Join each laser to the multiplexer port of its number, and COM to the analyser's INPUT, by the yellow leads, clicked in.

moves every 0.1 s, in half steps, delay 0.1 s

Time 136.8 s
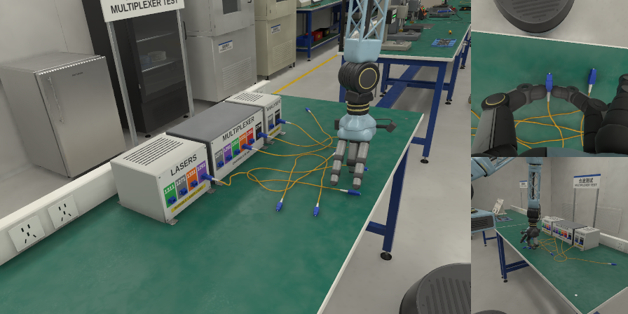C527 R581642490505600492449496414006t500484656i530625656m500512659r470627655e597459504

hold
hold
R500484500
R497466500500504500500
R489450501502520501500
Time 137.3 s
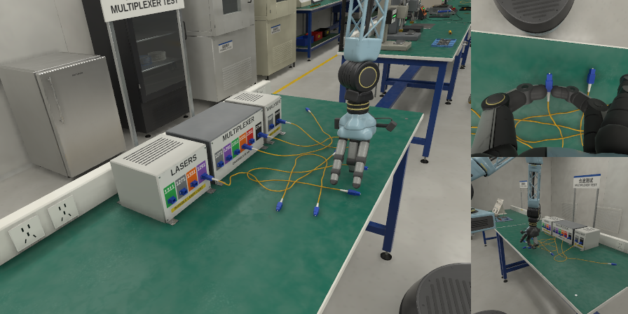C527 R580639490505600492448496415006t500484656i530625656m500512659r470627655e599457505

R482446503505536504500
R475452503507548511500
R472460503510552516500
R467468502509554520500
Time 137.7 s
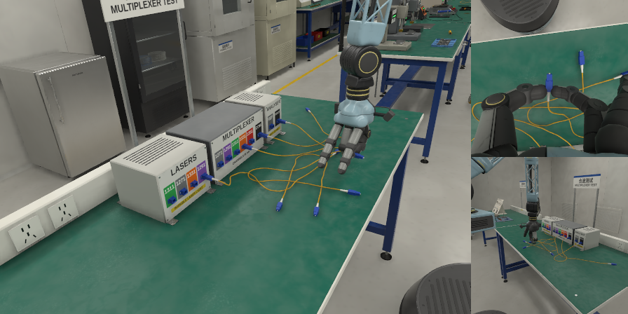C527 R576630491497600497425495434006t500484656i530626656m500512659r470627655e603447495

R462472502507558523500
R457476506504562529500
R452480508500568531500
R447482505494570529500
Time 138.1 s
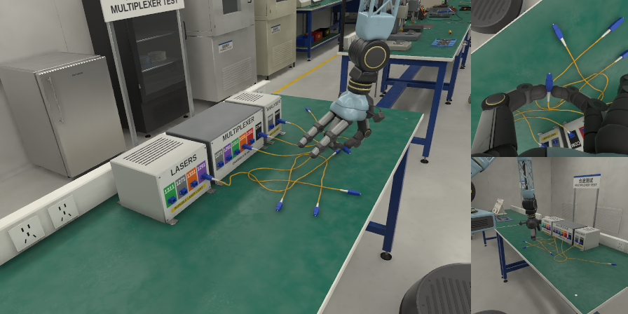C527 R567625492479598505406481471006t500484656i530626656m500512659r470627655e601443479

R443486510490572522500
R441490509485572519500
R440494508480572515500
R440496508477572512500
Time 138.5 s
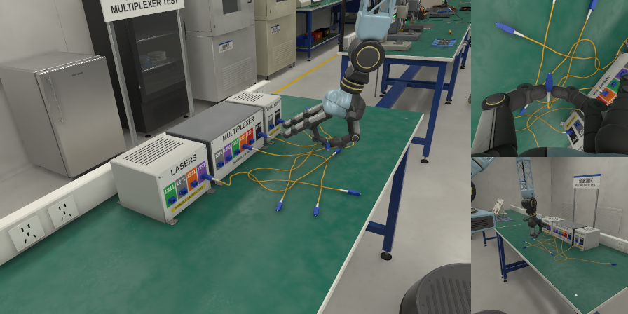C527 R555622494470595509408468523006t500484656i530626656m500512659r470627655e601444479

R440498510476572511500
R440500510476572511500
R440502508474572510500
R440502508474572510500
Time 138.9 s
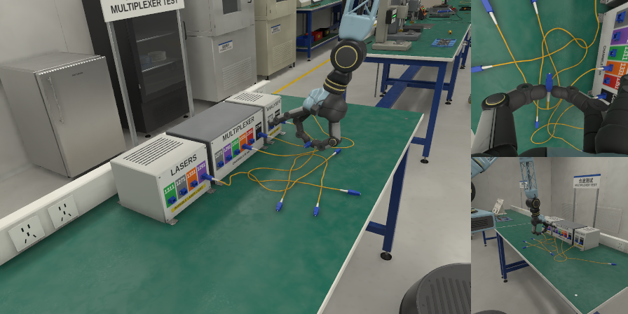C527 R542622496468594509435471570006t500484656i530626656m500512659r470627655e599446483

R440502508474572510500
R442504507475572508500
R442508507476572501500
R447510505477568494500
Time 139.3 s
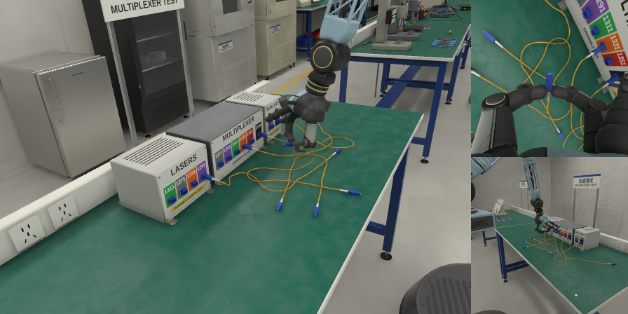C527 R531624498468594509481484597006t500484656i530626656m500512659r470627655e595450482

R453510503483560489500e457530411
R463510504487550487500e460532410
R467510509490548484500e456540408
R460514508491552482500e451554406
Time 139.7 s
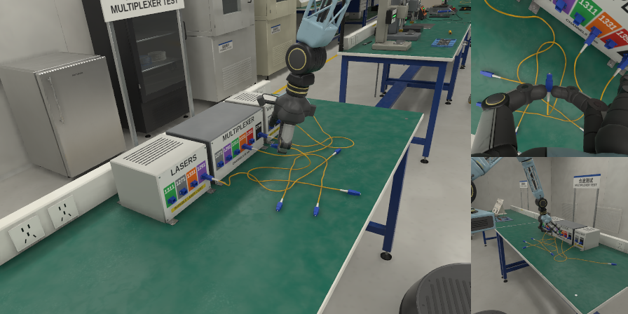C527 R523626499480598508518496598006t500484656i530626656m500512659r470627655e587457466

R457518512495552481500e448570409
R453522516498552480500
R447524521498548483500
R450526524500536490500
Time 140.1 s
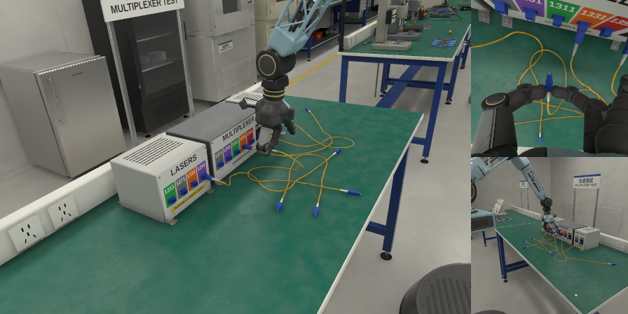C527 R514630502496600509551494586006t500484656i530626656m500512659r470627655e576472450

R459522526501518496500
R472516519500506500500
hold
R497502503
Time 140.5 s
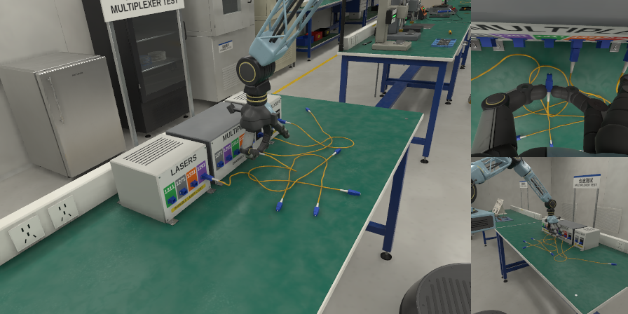C527 R507634506499600509558493581006t500484656i530626656m500512659r470627655e572481450

R500498500
hold
R497502500
R487508507
